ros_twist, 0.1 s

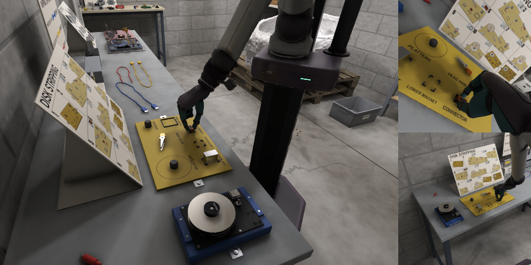R 396 -203 25, 0 0 -100, 77 -64 0, 1, tips 16 36 125, 16 58 126, 6 45 63, -10 43 56, -22 42 51. Base. Camera 966 131 451, -73 -39 -56, -48 88 2

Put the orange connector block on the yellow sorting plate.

twist: {linear: {x: 0.000, y: 0.000, z: 0.000}, angular: {x: 0.00, y: 0.00, z: 0.00}}
gripper: {position: 0.000}
thumb: {thumb_x: 0.006, thumb_y: -0.077, thumb_z: 0.021}
index: {index_x: -0.007, index_y: 0.085, index_z: 0.026}
middle: {middle_x: 0.000, middle_y: -0.015, middle_z: 0.067}
ring: {ring_x: 0.000, ring_y: 0.000, ring_z: 0.000}
little: {little_x: 0.000, little_y: 0.000, little_z: 0.000}
cmd_vel: {linear: {x: 0.000, y: 0.000}, angular: {z: 0.00}}
